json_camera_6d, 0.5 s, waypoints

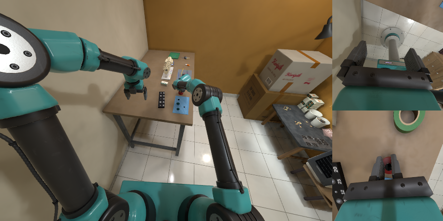R 143 -201 1064, -5 19 98, 99 -9 7, 19. L -175 -85 671, 0 67 74, 100 4 -4, 94. Camera 699, 0 -67 -74
{"right": {"position": [0.143, -0.201, 1.064], "rotation": [-0.098, -0.977, 0.187, 0.994, -0.087, 0.069], "gripper": 0.019}, "left": {"position": [-0.175, -0.085, 0.671], "rotation": [0.052, -0.744, 0.666, 0.999, 0.039, -0.036], "gripper": 0.094}}

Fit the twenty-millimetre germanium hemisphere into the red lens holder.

{"right": {"position": [0.142, -0.199, 1.067], "rotation": [-0.098, -0.978, 0.186, 0.994, -0.086, 0.068], "gripper": 0.016}, "left": {"position": [-0.175, -0.085, 0.671], "rotation": [0.052, -0.744, 0.666, 0.999, 0.038, -0.036], "gripper": 0.094}}
